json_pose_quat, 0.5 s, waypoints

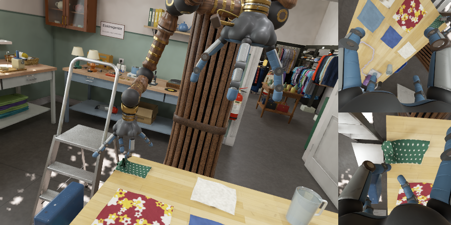R 457 -266 956, 0 0 -100, 59 81 0, 33, tips 0 -27 179, 145 0 158, 0 26 178, -144 0 159. L 682 146 1428, 0 0 -100, 0 -100 0, 195, tips 0 110 179, 110 0 179, 0 -110 179, -110 0 179. Camera 1272 141 1524, -91 -25 -34, -32 93 17
{"right": {"position": [0.457, -0.266, 0.956], "rotation": [0.001, 0.311, 0.950, 0.001], "gripper": 0.033, "thumb": [0.000, -0.027, 0.179], "index": [0.145, 0.000, 0.158], "middle": [0.000, 0.026, 0.178], "ring": [-0.144, 0.000, 0.159]}, "left": {"position": [0.682, 0.146, 1.428], "rotation": [0.001, -1.000, 0.000, 0.001], "gripper": 0.195, "thumb": [0.000, 0.110, 0.179], "index": [0.110, 0.000, 0.179], "middle": [0.000, -0.110, 0.179], "ring": [-0.110, 0.000, 0.179]}}

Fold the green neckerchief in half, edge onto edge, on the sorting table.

{"right": {"position": [0.440, -0.234, 0.935], "rotation": [-0.001, 0.143, 0.990, 0.001], "gripper": 0.055, "thumb": [0.000, -0.037, 0.178], "middle": [0.000, 0.037, 0.178], "ring": [-0.147, 0.000, 0.157]}}
